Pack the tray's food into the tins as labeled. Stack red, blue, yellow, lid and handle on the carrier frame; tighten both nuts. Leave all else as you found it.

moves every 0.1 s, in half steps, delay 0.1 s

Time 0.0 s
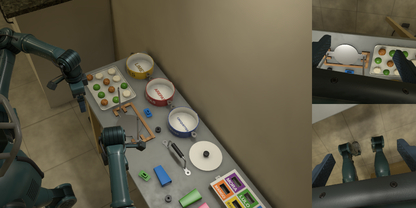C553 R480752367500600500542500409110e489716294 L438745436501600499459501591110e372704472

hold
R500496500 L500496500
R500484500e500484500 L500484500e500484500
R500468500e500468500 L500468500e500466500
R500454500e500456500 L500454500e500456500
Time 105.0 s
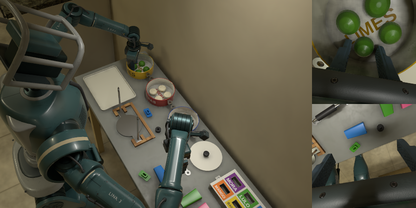C553 R530745375501600501534500406110e512701303 L487799538501600500478500403043e419713528

L504424488500514500497
L511434468500532500500e498468503
L518460446499548502500
L527484420499558502497
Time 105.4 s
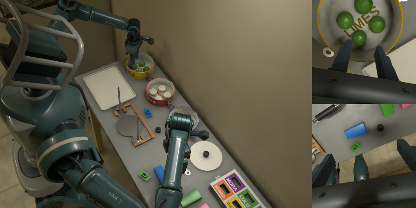C553 R530745375501600501534500406110e512701303 L488785533501600500462501408040e416707529

L533496405500564500500
L536502402500566500497
L536504402500568500500
Re500502500 L534506401500568500497e556496479
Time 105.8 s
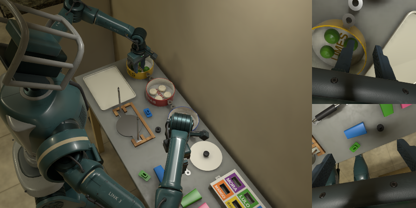C553 R530745375501600501534500406110e512700302 L495784514501600500424501435034e423706527

L534504401500564500500
L530504413500554500497
L527506427500542500500
L518506446500530500497
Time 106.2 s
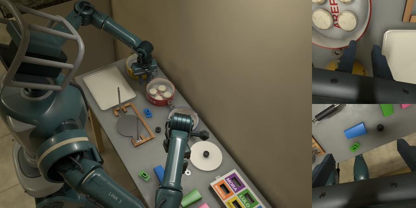C553 R530745375501600501534500406110e512701303 L502785494501600501404501473028e435706522

L513504462498518499500
L507502480498508499497
hold
L500500500500500500497
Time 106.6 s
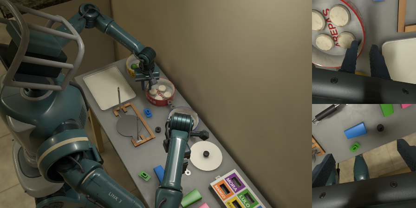C553 R530745375501600501534500406110e512701303 L504786487501600500401501485022e440707519

hold
L500500500500500500497
hold
L499508504
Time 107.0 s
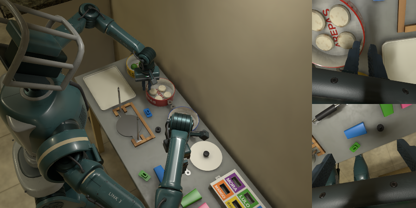C553 R530745375501600501534500406110e512701303 L504786487501600500401501485016e440707519

L500522510
L500534510
L501538506
L500534500
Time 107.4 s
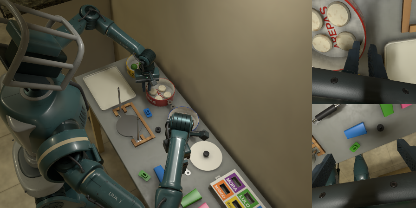C553 R530745375501600501534500406110e512701303 L504791489501600500401501485016e440709519

L500526500500498500500
L500518500
L500508500500500500500
hold
